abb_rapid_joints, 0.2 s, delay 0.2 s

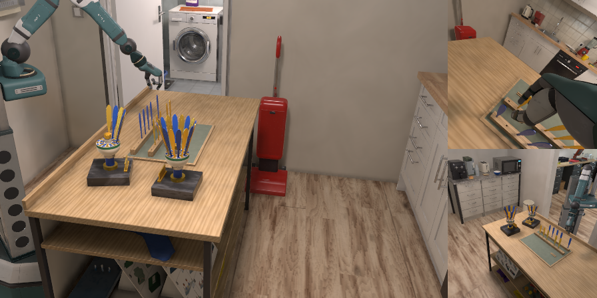R joints 25 34 107 4 22, 602 -218 210, 9 20 -97, 74 -66 -7, 9, tips 15 30 124, 16 64 125, 6 44 74. Torso joints 730. Base. Camera -400 -1989 882, 57 69 -45, 78 -62 3
MoveAbsJ [24.5,34.4,107.3,3.5,21.8], vmax, fine, tool0;
g_MoveTo 8.8;
Set_thumb [15.1,30.0,124.5];
Set_index [15.6,63.7,125.5];
Set_middle [6.3,43.8,74.1];
Set_torso [730.3];
Set_base [0.0,0.0,0.0];

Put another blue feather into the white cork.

MoveAbsJ [22.8,38.8,107.7,-6.0,30.3], vmax, fine, tool0;
g_MoveTo 8.9;
Set_thumb [15.3,29.9,124.4];
Set_index [15.5,63.6,125.5];
Set_middle [6.3,44.0,73.2];
